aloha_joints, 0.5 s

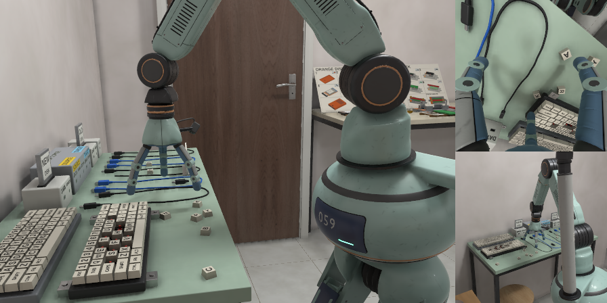R joints 33 25 114 8 34 -109, 362 -243 903, 1 0 -100, 35 94 0, 142, tips 0 -82 146, 71 41 146, -72 41 146. Torso joints 275. Base. Camera 646 564 1173, -48 -85 -23, -87 49 -2
[0.571, 0.436, 1.991, 0.142, 0.590, -1.902, 1.00, 0.000, -0.082, 0.146, 0.071, 0.041, 0.146, -0.072, 0.041, 0.146, 0.275, 0.000, 0.000, 0.000]

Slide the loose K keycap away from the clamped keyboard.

[0.580, 0.419, 2.068, 0.152, 0.538, -1.925, 1.00, 0.000, -0.083, 0.146, 0.071, 0.041, 0.146, -0.071, 0.041, 0.146, 0.275, 0.000, 0.000, 0.000]
